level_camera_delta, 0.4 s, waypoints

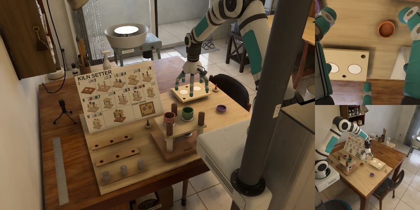R 158 676 1139, 0 100 -2, -89 1 45, 147, tips 0 -82 146, 77 -25 146, 48 66 147, -48 66 147, -77 -25 147. Base. Camera 860, -2 57 82, 100 4 0

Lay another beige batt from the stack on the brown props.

R518547588500506499511t500481495i517495495m510514495r490514495l483494495 B500500500
